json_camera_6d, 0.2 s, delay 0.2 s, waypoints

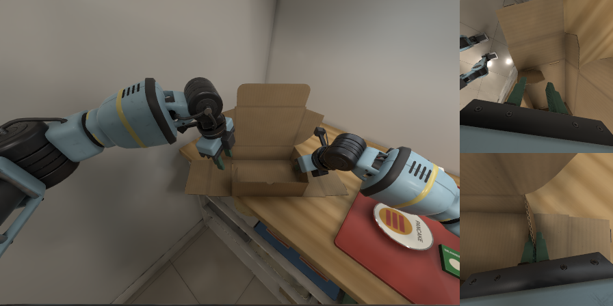R 253 50 610, -13 25 96, 96 -20 18, 3. L -16 20 504, 19 62 76, 43 -75 50, 40. Base. Head 0 45. Camera 494, 0 -71 -71
{"right": {"position": [0.253, 0.050, 0.610], "rotation": [-0.235, -0.948, 0.217, 0.964, -0.198, 0.180], "gripper": 0.003}, "left": {"position": [-0.016, 0.020, 0.504], "rotation": [-0.880, -0.234, 0.414, 0.435, -0.749, 0.500], "gripper": 0.040}, "base": [0.000, 0.000, 0.000], "head": [0.001, 0.785]}

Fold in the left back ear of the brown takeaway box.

{"right": {"position": [0.251, 0.063, 0.621], "rotation": [-0.247, -0.942, 0.228, 0.962, -0.210, 0.175], "gripper": 0.000}, "left": {"position": [-0.086, 0.006, 0.561], "rotation": [-0.653, -0.445, 0.612, 0.601, -0.796, 0.063], "gripper": 0.006}, "base": [0.000, 0.000, 0.001], "head": [-0.007, 0.784]}
